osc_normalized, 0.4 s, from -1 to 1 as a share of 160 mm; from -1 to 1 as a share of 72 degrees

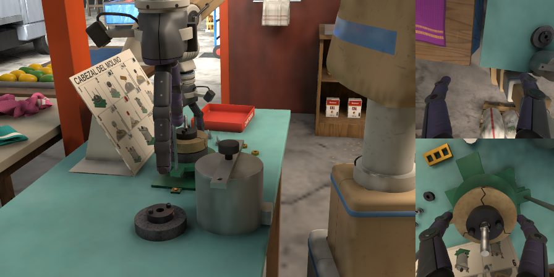R 432 -255 98, 0 0 -100, 52 86 0, 121, tips 0 -69 146, 0 69 147. L 392 339 329, 0 0 -100, 0 -100 0, 126, tips 0 75 146, 0 -74 147. Base. Camera 323 855 522, 4 -93 -36, -100 -4 -3

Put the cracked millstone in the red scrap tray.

[0.000, 0.000, 0.000, 0.000, 0.000, 0.000, -0.65, 0.000, 0.040, 0.000, 0.000, -0.065, 0.001, 0.000, 0.000, 0.000, 0.000, 0.000, 0.000, -1.00, 0.000, 0.000, 0.000, 0.000, 0.000, 0.000, 0.000, 0.000, 0.000]
